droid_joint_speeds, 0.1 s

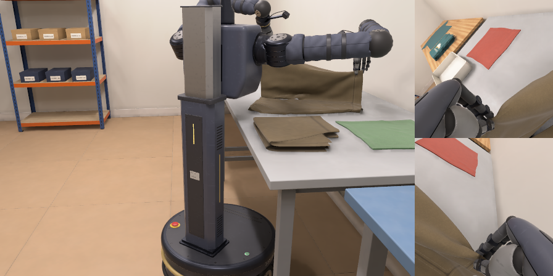R joints 110 76 -103 99 93 -59 4, 550 -391 951, 0 0 -100, 95 33 0, 2, tips 15 36 125, 19 53 126, 4 53 126, -13 47 122, -28 49 109. L joints 123 13 -92 116 89 -100 117, 413 -8 1031, 0 0 -100, -95 -32 0, 0, tips 16 -38 125, 22 -51 126, 5 -49 126, -12 -47 121, -28 -49 109. Torso joints 581. Base. Camera -1230 -811 1230, 77 54 -33, 57 -82 -1

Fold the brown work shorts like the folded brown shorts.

[0.00, 0.01, 0.00, 0.01, 0.00, 0.00, -0.01, 1.00, 0.000, 0.000, 0.000, 0.000, 0.000, 0.000, 0.000, 0.000, 0.000, 0.000, 0.000, 0.000, 0.000, 0.000, 0.000, 0.00, -0.01, 0.01, 0.00, 0.01, -0.01, 0.01, 1.00, 0.000, 0.000, 0.000, 0.000, 0.000, 0.000, 0.000, 0.000, 0.000, 0.000, 0.000, 0.000, 0.000, 0.000, 0.000, 0.000, 0.000, 0.000, 0.00]
